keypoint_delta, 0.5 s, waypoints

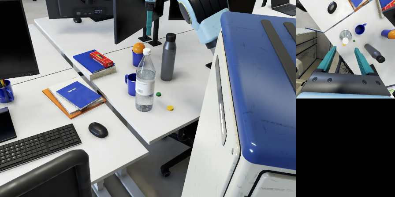R 23 415 985, -1 100 0, 0 0 100, 60. Camera 824, 3 62 79, 100 -5 0

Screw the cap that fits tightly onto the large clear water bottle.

done
